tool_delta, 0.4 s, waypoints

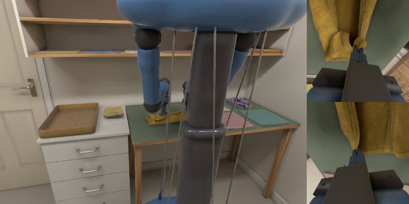R 289 577 1244, 8 97 -21, -34 22 91, 3. L 83 539 1174, -1 99 -14, 32 -13 -94, 4. Base. Camera 620, 1 36 93, 100 -2 0

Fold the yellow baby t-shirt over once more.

R500513501512500500502 L499472507486497515502 B500500500
